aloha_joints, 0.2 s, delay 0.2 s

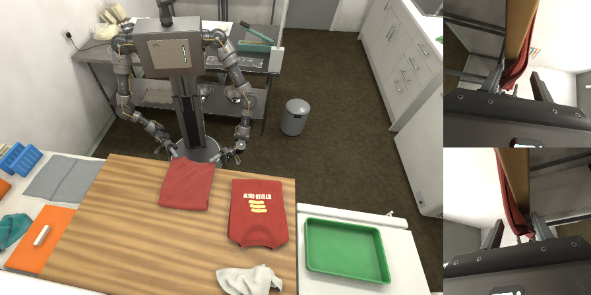R joints 24 17 -96 70 57 1 -46, 506 -21 7, 85 53 0, 0 0 -100, 55. L joints 34 31 -97 50 48 42 -17, 552 191 7, 54 -84 1, 0 1 100, 55. Torso joints 901. Base. Camera 1303 254 1143, -61 0 -79, 4 100 -3
[0.586, 0.547, -1.684, 0.867, 0.830, 0.737, -0.299, 0.50, 0.417, 0.291, -1.678, 1.222, 0.989, 0.012, -0.804, 0.50, 0.901, 0.000, 0.000, 0.000]

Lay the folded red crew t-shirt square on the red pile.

[0.583, 0.562, -1.694, 0.894, 0.837, 0.727, -0.307, 0.18, 0.414, 0.294, -1.681, 1.238, 0.993, 0.007, -0.815, 0.18, 0.901, 0.000, 0.000, 0.000]
